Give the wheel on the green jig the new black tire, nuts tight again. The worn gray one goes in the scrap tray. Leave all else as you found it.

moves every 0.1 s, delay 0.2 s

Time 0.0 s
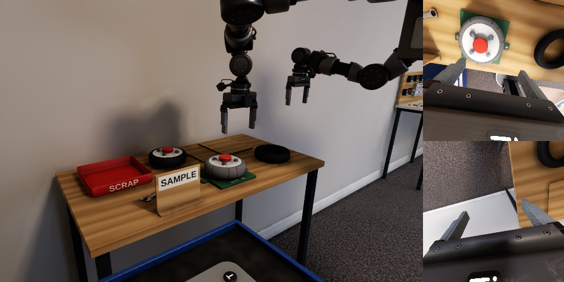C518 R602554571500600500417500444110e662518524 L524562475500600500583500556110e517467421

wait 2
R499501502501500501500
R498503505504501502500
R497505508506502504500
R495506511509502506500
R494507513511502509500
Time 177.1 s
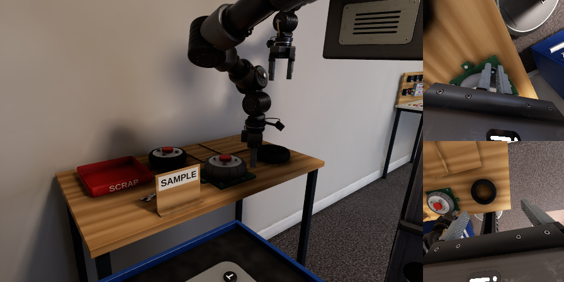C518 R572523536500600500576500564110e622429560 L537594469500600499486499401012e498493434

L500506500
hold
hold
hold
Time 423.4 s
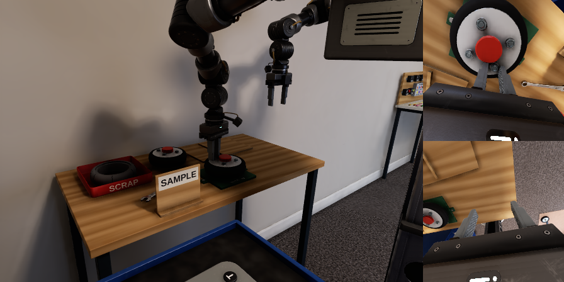C518 R570549535500600500580500559070e617453563 L503588475500600499445500416019e488481429

L500500498500438500500e498515490
L500500498500445500491
L500500499500484500500
L500500502500526500500
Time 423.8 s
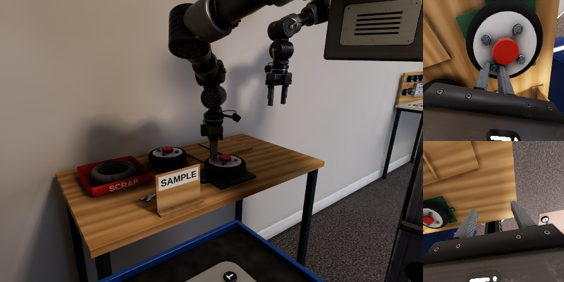C518 R570549535500600500580500559070e617453563 L503588474501600500512500401019e487487425

L500500502500555501500
L501500502500561500500
L501500502501563500500e502481512
L501500501501554500510
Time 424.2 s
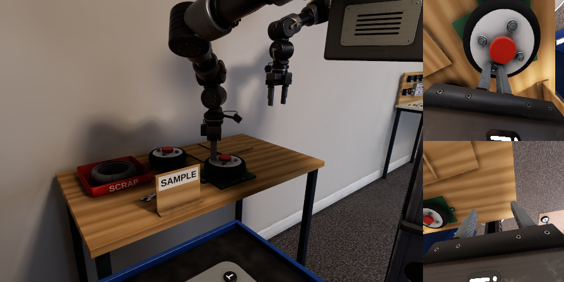C518 R570549535500600500580500559070e617453563 L503588474500600500490500401013e487486425

L500500500501516500506
L499500499500473500500
L499500499500445500500
L499500498500438500500
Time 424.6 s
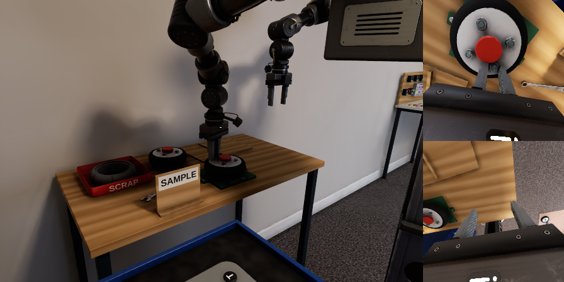C518 R570549535500600500580500559070e617453563 L503588475500600500445500416021e488480429

L500500498500438500500
L500500498499446500491e500513492
L501500500500484500500
L500500502500527500500
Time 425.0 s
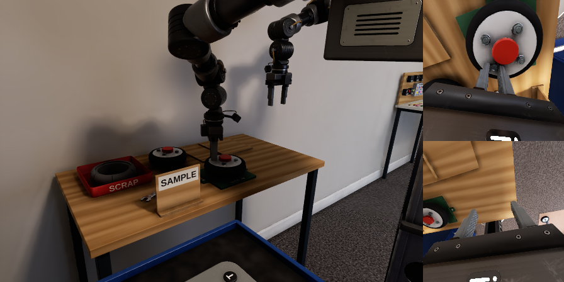C518 R570549535500600500580500559070e617453563 L503588474500600500522500403014e487487424

L500500502500554500500
L500500502500561500500e502482512
L500500502501561500500
L501500501501558500500
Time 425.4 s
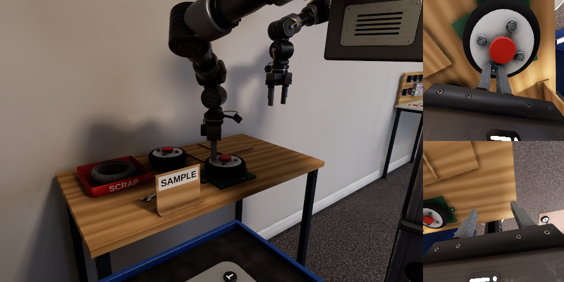C518 R570549535500600500580500559070e617453563 L503588474500600500499500400013e487486425

L501500501500539500500
hold
L500500500500503500500
hold
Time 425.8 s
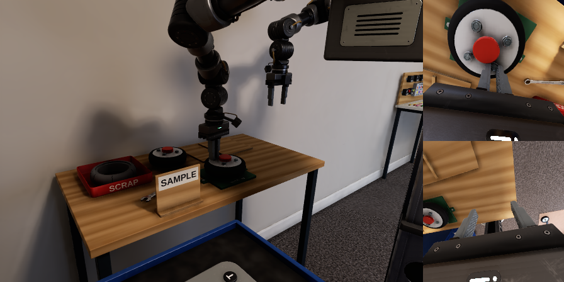C518 R570549535500600500580500559070e617453563 L503588474500600500431500427013e488480429

hold
L500500500500477500506
L499500499500454500500
L499500499500439500500e497515490
